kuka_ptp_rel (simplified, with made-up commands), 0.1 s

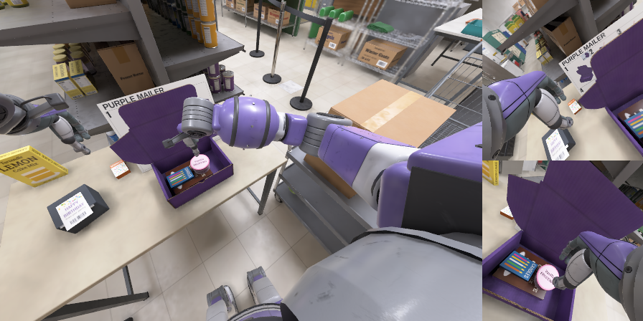R joints 67 27 -69 104 30 -79 58, 491 -16 984, 1 1 -100, 98 20 1, 40, tips 15 20 125, 21 75 126, 4 75 125, -13 75 122. L joints 75 55 -57 114 46 -86 59, 507 235 1104, 4 0 -100, -98 -17 -4, 40, tips 15 -18 125, 21 -73 126, 4 -73 126, -12 -73 122. Torso joints 524. Base. Camera 90 -29 1410, 54 -23 -81, -39 -92 0

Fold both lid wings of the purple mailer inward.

R: PTP_REL {A1 0.48, A2 3.05, A3 1.65, A4 2.06, A5 2.34, A6 -0.28, A7 -1.45}
R: GRIP(39.2)
R: SET_index({index_x 0.0, index_y 1.3, index_z 0.0})
R: SET_middle({middle_x 0.0, middle_y 0.9, middle_z 0.0})
L: PTP_REL {A1 0.73, A2 -3.26, A3 -0.41, A4 -4.09, A5 -0.28, A6 0.23, A7 -0.80}
L: GRIP(35.8)
L: SET_thumb({thumb_x 0.0, thumb_y 1.6, thumb_z 1.0})
L: SET_index({index_x 0.0, index_y -2.0, index_z 1.0})
L: SET_middle({middle_x 0.0, middle_y -0.4, middle_z 1.0})
